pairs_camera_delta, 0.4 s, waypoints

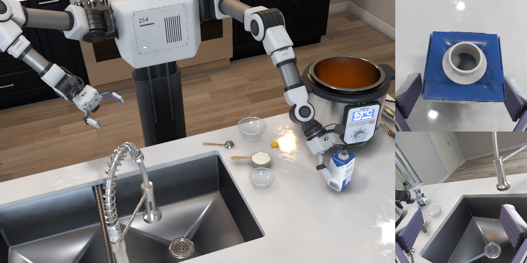R -269 -58 1370, 76 42 -50, -61 72 -32, 96. L 451 123 1408, 55 83 -4, -72 45 -52, 96. Camera 1041, -6 -79 -61

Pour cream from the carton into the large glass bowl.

R: position x=+0 y=+0 z=+0 rotation rx=-0.1 ry=+0.0 rz=+0.0 | L: position x=+2 y=+3 z=-1 rotation rx=-0.2 ry=+0.2 rz=+0.0
